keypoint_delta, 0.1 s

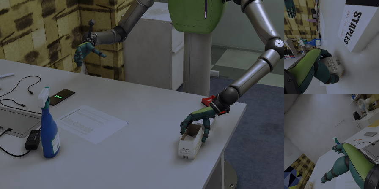R -246 707 1721, 59 19 -78, -77 -15 -62, 96, tips 15 -12 123, 21 106 124, 4 106 125, -13 107 122, -28 104 102. L 178 954 1432, -29 70 -65, 92 1 -40, 63, tips 14 -7 124, 21 -85 125, 4 -85 125, -13 -85 122, -27 -83 109. Camera 984, -2 46 89, 100 4 0

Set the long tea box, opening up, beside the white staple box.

R500500500 L500501501505500498497500502t502501500i500498500m500498500r500499500l500500500
